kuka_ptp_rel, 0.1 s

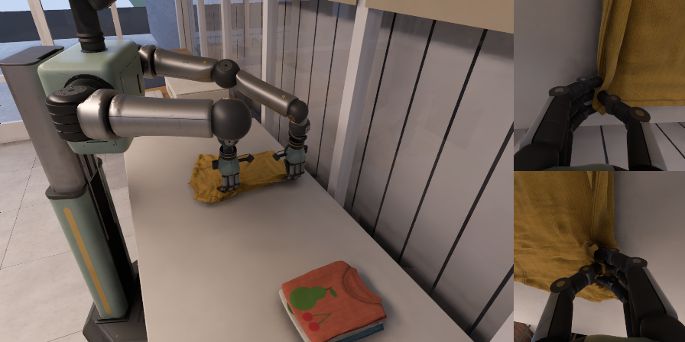R joints 91 12 -112 108 -60 -3 -105, 402 30 42, -5 16 -99, 31 -93 -17, 0, tips 0 -5 143, 23 1 144, 0 12 148, -23 1 144. L joints 88 -7 -127 34 -73 25 64, 656 100 32, -5 13 -99, -33 93 14, 1, tips 0 6 142, 23 -5 144, 0 -12 147, -23 -5 144. Torso joints 740. Base. Camera 422 -955 754, 8 83 -55, 100 -9 1

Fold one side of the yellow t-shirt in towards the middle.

R: PTP_REL {A1 -0.06, A2 0.06, A3 -0.01, A4 -0.02, A5 0.01, A6 -0.04, A7 -0.09}
R: GRIP(0.3)
L: GRIP(0.0)
